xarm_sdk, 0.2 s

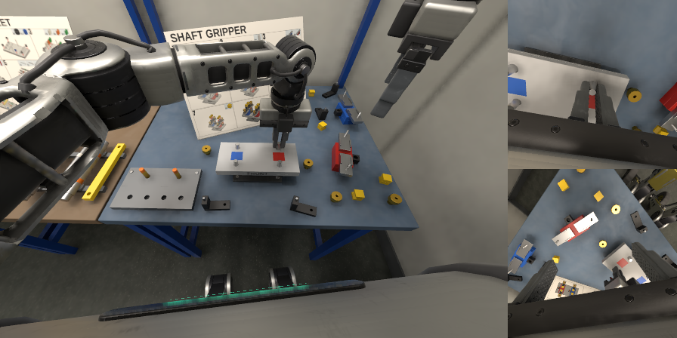R 375 -270 261, 0 0 -100, -77 64 0, 110. L 442 -110 82, 0 0 -100, -12 -99 0, 11. Base. Head -6 54. Camera 112 -7 428, 58 -6 -81, -10 -100 0
right.set_servo_cartesian([374.8, -269.8, 260.7, -179.9, -0.1, -129.6])
right.set_gripper_position(850)
left.set_servo_cartesian([441.5, -109.7, 81.7, -179.9, 0.2, -7.0])
left.set_gripper_position(82)
base.move(0.0, 0.0, 0.0)
head.move(-5.7, 54.4)

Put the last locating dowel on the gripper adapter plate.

left.set_servo_cartesian([441.5, -109.7, 75.6, -179.9, 0.1, -7.0])
left.set_gripper_position(0)
base.move(0.2, -0.1, 0.0)
head.move(-5.7, 54.2)
